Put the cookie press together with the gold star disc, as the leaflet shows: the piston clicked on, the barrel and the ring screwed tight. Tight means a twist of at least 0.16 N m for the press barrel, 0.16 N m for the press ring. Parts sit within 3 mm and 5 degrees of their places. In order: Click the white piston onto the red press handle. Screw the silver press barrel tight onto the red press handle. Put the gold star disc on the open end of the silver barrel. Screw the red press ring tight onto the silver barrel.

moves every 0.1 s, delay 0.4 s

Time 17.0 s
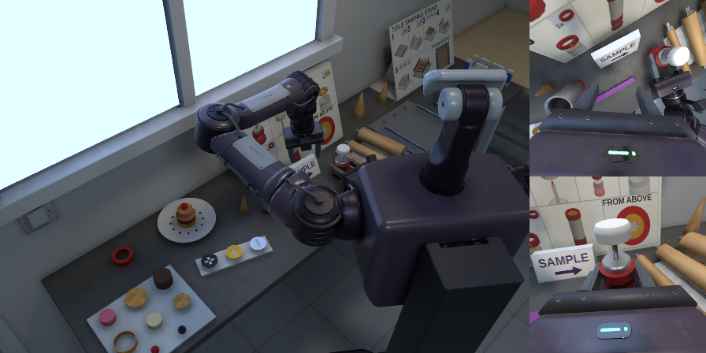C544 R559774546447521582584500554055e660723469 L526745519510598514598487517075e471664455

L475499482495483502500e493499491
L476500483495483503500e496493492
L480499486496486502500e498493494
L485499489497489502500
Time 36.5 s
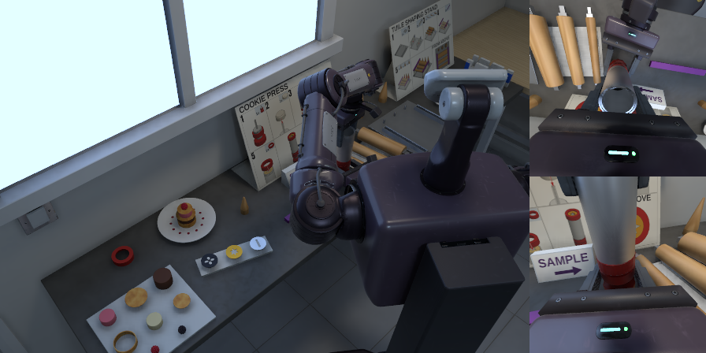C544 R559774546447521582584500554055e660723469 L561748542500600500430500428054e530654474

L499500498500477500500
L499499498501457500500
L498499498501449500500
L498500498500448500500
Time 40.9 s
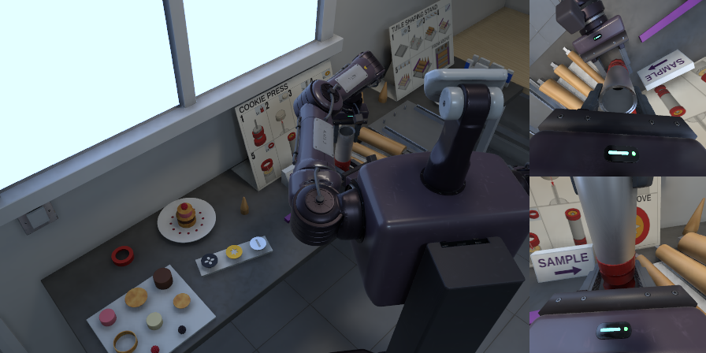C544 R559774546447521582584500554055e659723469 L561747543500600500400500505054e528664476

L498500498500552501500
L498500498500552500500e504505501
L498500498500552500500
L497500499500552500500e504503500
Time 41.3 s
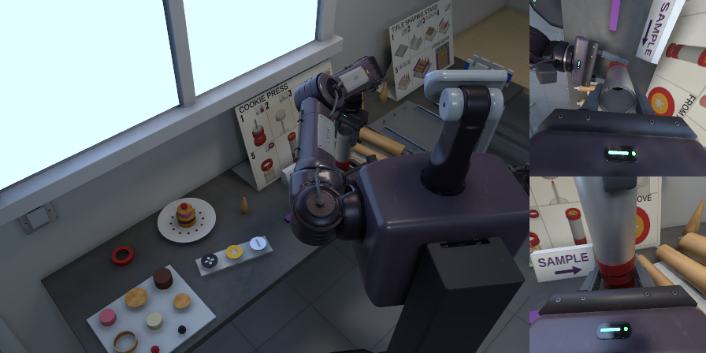C544 R559774546447521582584500554055e660723469 L561748542500600500434500575054e528658475

L497500499501552501500e503505501
L498500499501551501500e503505501
L498500499501551500500e503504501
L498500499501552500500e503504501
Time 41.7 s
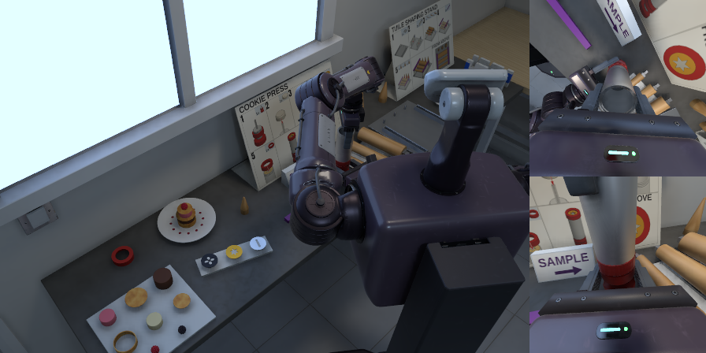C544 R559774546447521582584500554055e660723469 L562748542501600499508501600054e529658475

L498500499501552500500e504504501
L498500500501552500500e504502500
L498500500501552500500e504505501
L499500500501552500500e504505501
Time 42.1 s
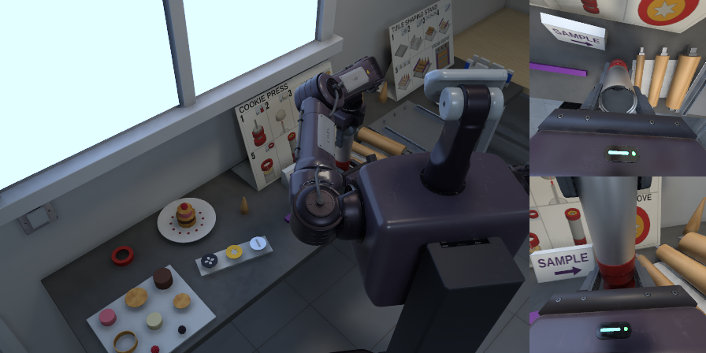C544 R559774546447521582584500554055e659723469 L561748542500600500577500564054e528658475

L499500500501552500500e504501500
L499500499501552500500e503501500
L499500499501552500500e504504501
L499500499500552500500e505506501
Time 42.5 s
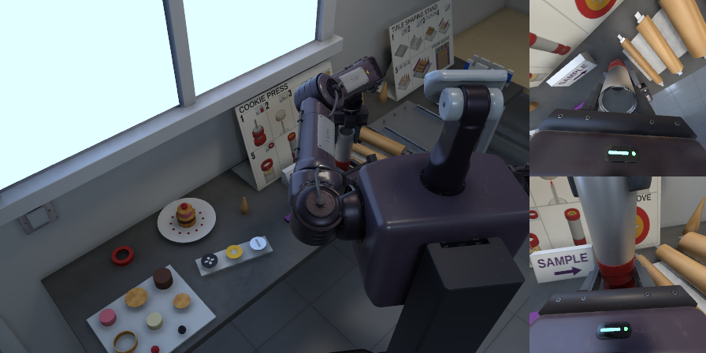C544 R559774546447521582584500554055e660723469 L561748542500600500599500489054e528658475

L500500499500552500500e505506501
L500500498501552500500e505504501
L500500498501552500500e505504501
L500500498500551500500
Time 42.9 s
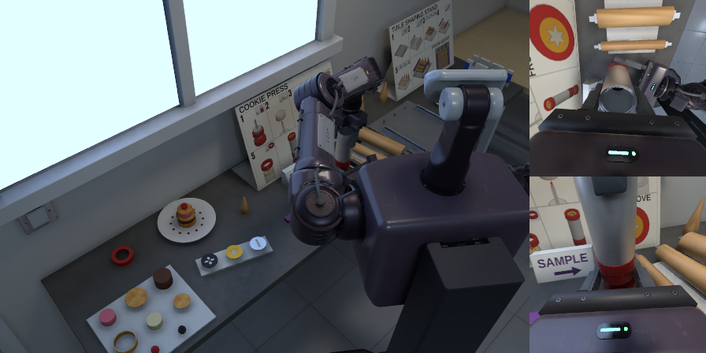C544 R559774546447521582584501554055e660723469 L561748542500600500554500416054e528658475

L500500498500542500500
L500500498500530500500
L500500498500517500500
hold
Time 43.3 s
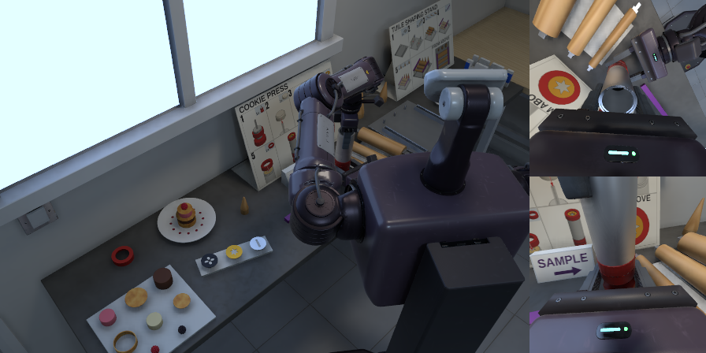C544 R559774546447521582584500554055e660723469 L561748542500600500487500401054e528658475

hold
hold
L499500498501501500525
hold
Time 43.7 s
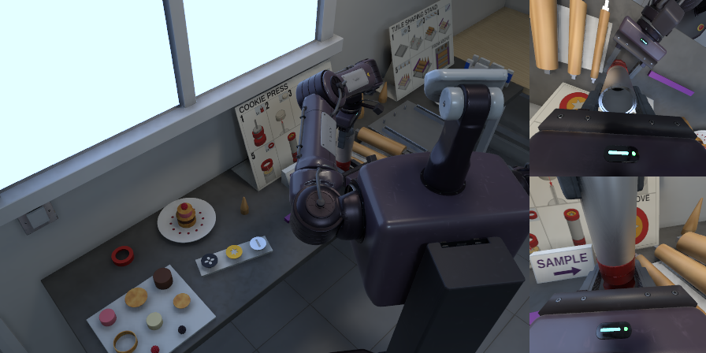C544 R559774546448521583585500553055e659723469 L561748542500600500452500412053e529656474

L499500498500501500500
hold
hold
hold
L499494498500498500500
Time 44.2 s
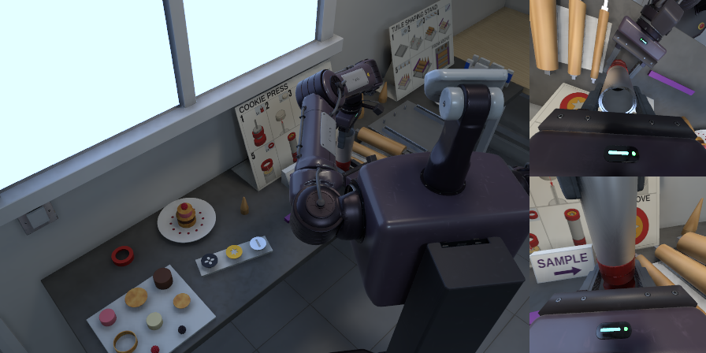C544 R559774546447521582584500554055e659723469 L561748542500600500451500413066e529655474

L499487499500495500500
L499479498500492500500
L498471496500488500500
L493472492502484500500
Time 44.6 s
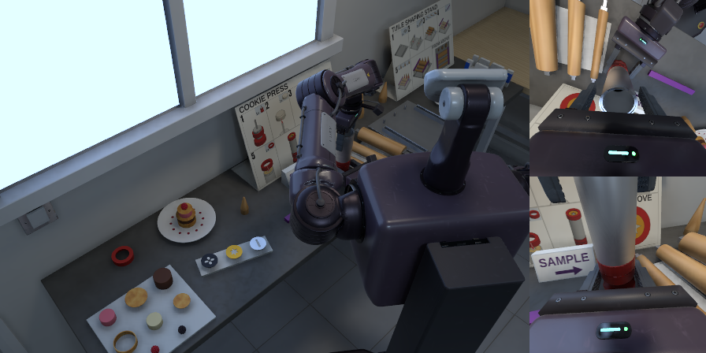C544 R559774546447521582584500555055e659723469 L561748542500600500451500413078e529655474

L485479486504483500500
L477488479506483499500
L472495475507483499500
L471498473508484499500
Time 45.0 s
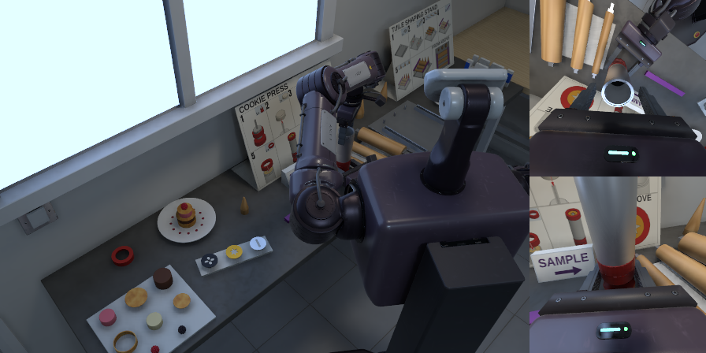C544 R559774546447521582584500554055e659723469 L561740542500600500462500408078e529651473

L471499473508484498500
L472499473508484497500
L472499472508484497500
L472499472508484497500
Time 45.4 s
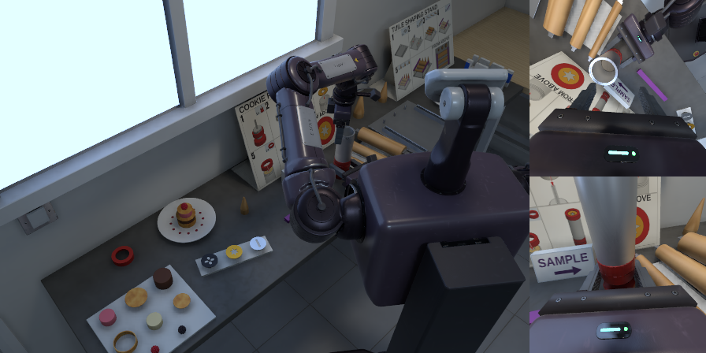C544 R559774546447521582584500554055e660723469 L551734533499599510491510401078e503643467

L471499473508484497500
L471500473508484496494
L472501473508484495500
L472503474507485495500
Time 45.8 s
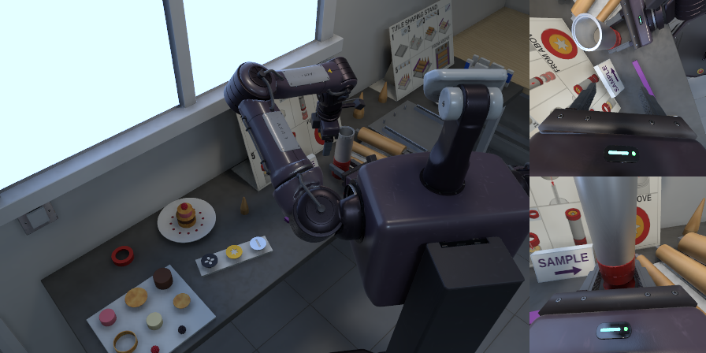C544 R559774546447521582584500554055e659723469 L540733523499598522513521403078e487643460

L473505474507485495504
L474507473505485494500
L474509472500485494500
L474511472496484494500
